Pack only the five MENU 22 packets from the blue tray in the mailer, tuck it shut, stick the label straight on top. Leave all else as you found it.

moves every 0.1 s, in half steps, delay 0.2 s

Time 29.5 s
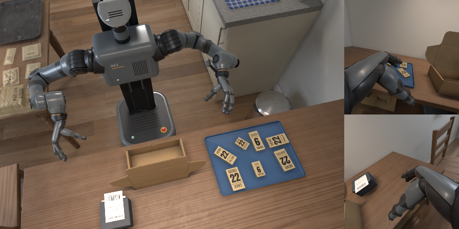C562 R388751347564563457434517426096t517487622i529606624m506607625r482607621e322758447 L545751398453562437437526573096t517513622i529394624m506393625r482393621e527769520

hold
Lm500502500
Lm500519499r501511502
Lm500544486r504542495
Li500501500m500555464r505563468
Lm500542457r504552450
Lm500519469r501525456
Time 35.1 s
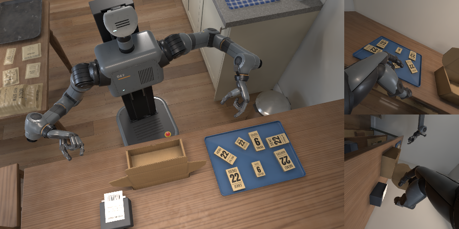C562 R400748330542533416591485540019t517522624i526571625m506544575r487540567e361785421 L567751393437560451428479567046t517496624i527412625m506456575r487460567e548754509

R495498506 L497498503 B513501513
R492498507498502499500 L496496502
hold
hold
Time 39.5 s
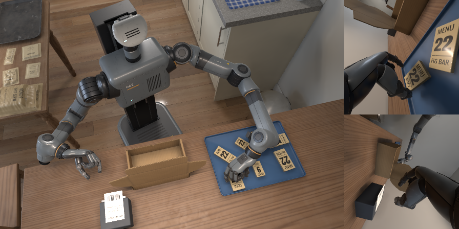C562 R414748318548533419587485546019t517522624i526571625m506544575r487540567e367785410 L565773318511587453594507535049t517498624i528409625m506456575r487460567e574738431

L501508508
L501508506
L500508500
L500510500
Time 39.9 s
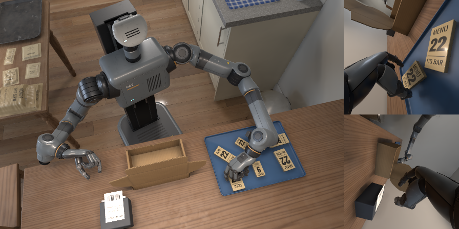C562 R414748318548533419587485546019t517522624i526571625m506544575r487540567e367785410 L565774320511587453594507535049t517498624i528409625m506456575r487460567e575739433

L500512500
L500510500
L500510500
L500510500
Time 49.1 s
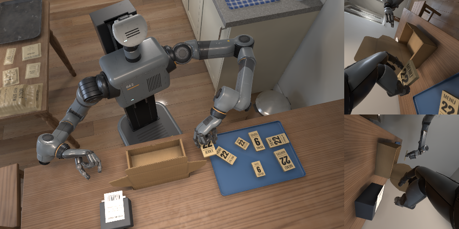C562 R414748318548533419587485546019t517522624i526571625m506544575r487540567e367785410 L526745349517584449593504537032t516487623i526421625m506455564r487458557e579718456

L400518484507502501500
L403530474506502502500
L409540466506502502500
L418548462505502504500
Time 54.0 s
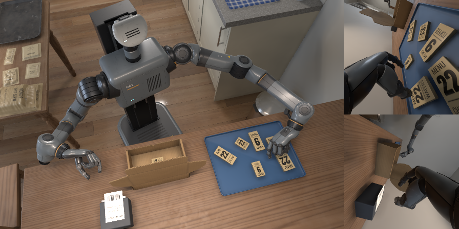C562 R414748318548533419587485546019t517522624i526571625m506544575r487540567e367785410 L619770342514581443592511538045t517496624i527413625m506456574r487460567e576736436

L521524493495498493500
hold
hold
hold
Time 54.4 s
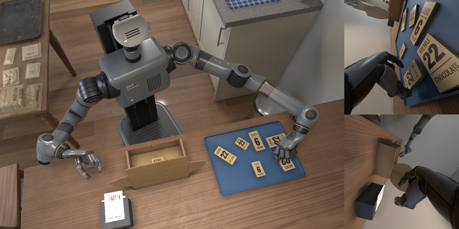C562 R414748318548533419587485546019t517522624i526571625m506544575r487540567e367785410 L625775340517578440592509539045t517496624i527413625m506456574r487460567e574737429

L503506505t500501500i500499500
L505512509t500496500i500503500r500500499
L504518508500498500500t500499500i500500499r500501500
L500520503t500497500i500503500r500500499
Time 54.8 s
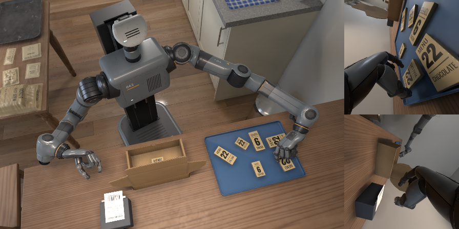C562 R414748318548533419587485546019t517522624i526571625m506544575r487540567e367786410 L625776342518578440592509539045t517496624i527413625m506456574r487460567e574738430

L500518500t500499500i500501500r500500501
L500516500t500498500i500504500r500499500
L498510499t500494500i499507500m500500498r500500498
L500506500t501500500i500499500m500500501r500500501
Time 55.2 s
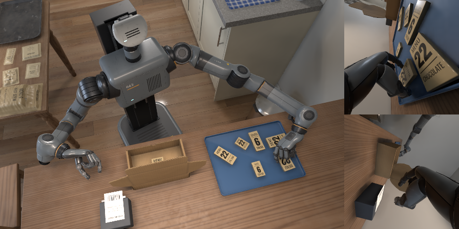C562 R414748318548533419587485546019t517522624i526571625m506544575r487540567e367785410 L625780342518578440591509540041t516494624i527415625m506456574r487460567e574739430

Lm500500501r500500501
Lt501498500i500505500
Lt501492500i500505500
Lt501490500
Lt501497500i500505500
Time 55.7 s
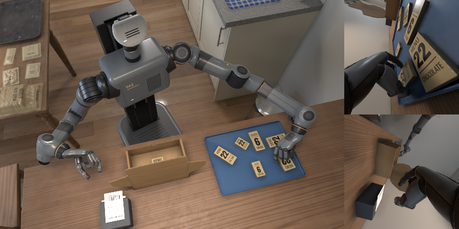C562 R414748318548533419587485546019t517522624i526571625m506544575r487540567e367785410 L625780342518578440591509540038t516491624i527417625m506456575r487460567e574739429

Lt501502500i500502500
Lt501499500i500506500m500500499r500500499
Lt501493500i499510499m500500497r500500497
Lt501491500i499511499
Lt501489499i499511499m500500497r500500497
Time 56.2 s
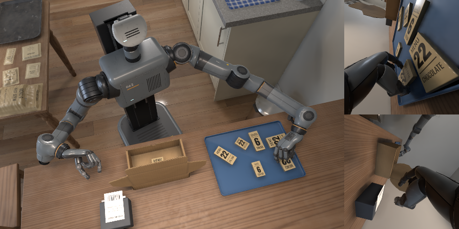C562 R414748318548533419587485546019t517522624i526571625m506544575r487540567e367786410 L625780342518578440591509540033t516487624i527420625m506456574r487460566e573739429

Li499512499m500500497r500500497
Lt501490499m500500497r500500497
Lm500500497r500500497
hold
L502494501i499512498m500500497r500500497
L502472501
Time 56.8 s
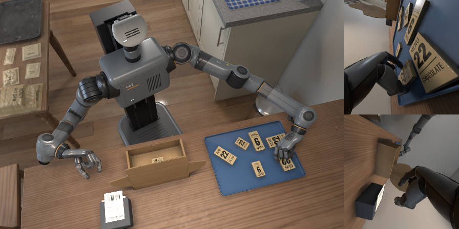C562 R414748318548533419587485546019t517522624i526571625m506544575r487540567e367786410 L625780342518578440591510540030t516485624i526421625m506456569r487459561e573739429

L490454500493502497500
L467448499482506493500t502489499m500500497r500499498
L450452501476510491500
L439456500472512493500
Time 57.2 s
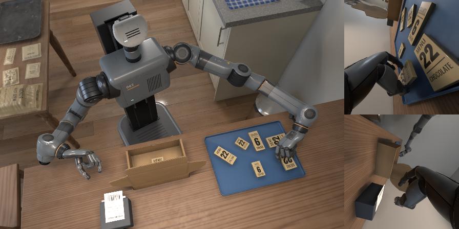C562 R414748318548533419587485546019t517522624i526571625m506544575r487540567e367786410 L624774341518576437592509538030t516486624i526422625m506456566r487459558e576739438

L429462499471512495500i499510499m500499499r500498499
L425464501470512496500
L423466503470512499500
L422468504472514503500
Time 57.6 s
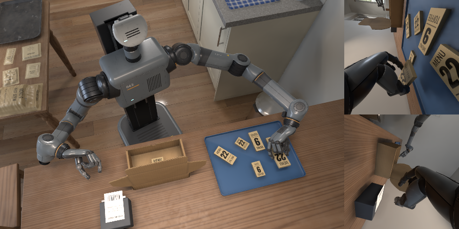C562 R414748318549533419587485546019t517522624i526571625m506544575r487540567e367785410 L609764341516561422595511529030t516486624i526422625m506455564r486458556e577743454

L419472505473514504500
L417474505474512507500
L413474507477510510500
L411474508482510513500
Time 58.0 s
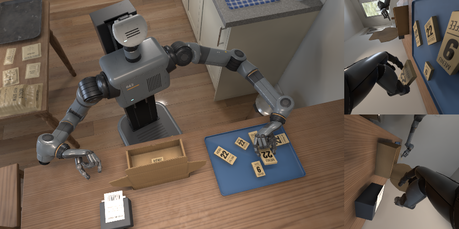C562 R414748318548533419587485546019t517522624i526571625m506544575r487540567e367785410 L592757342508543410597518517031t516486624i526422625m506455563r486457556e574749464

L408474509485510516500
L406476509486508517500
L403478509492506519500
L403480509498504519500
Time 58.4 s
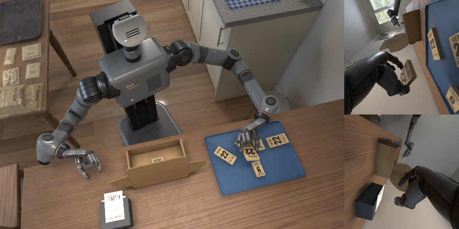C562 R414748318548533419587485546019t517522624i526571625m506544575r487540567e367785410 L571750343498531405595529507031t516486624i526422625m506455563r486457556e570756470

L401482508503502518500
L401484508510500516500
L401486508514498514500
L401490505518494512500
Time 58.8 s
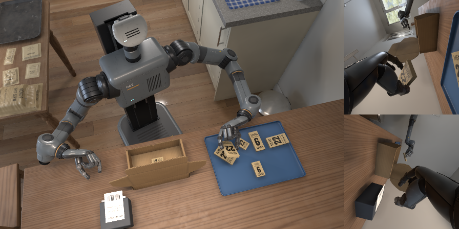C562 R414748318548533419587485546019t517522624i526571625m506544575r487540567e367785410 L549746345492531405590542506031t516486624i526422625m506455563r486457556e568757475

L403494502521492509500
L406498499523492506500
L418502496525494504500
L434504496523494500500
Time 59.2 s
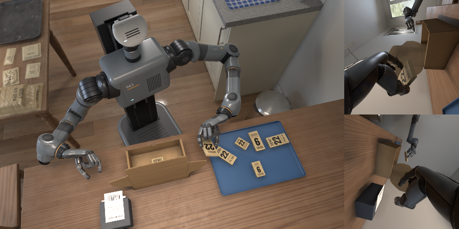C562 R414748318548533419587485546019t517522624i526571625m506544575r487540567e367786410 L528745346494544410586548517031t516486624i526422625m506455563r486457556e573746475

L445506495520494498500
L454506494517496498500
L464504494514496498500
L473504496510496498500
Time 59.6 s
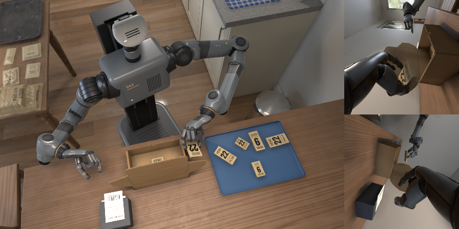C562 R414748318548533419587485546019t517522624i526571625m506544575r487540567e367786410 L514747346498558419585544530031t516486624i526422625m506455563r486457556e578725466

L475506496510498498500
L474506494511498499500
L474504494508498499500
L474504494510496498500e486426460
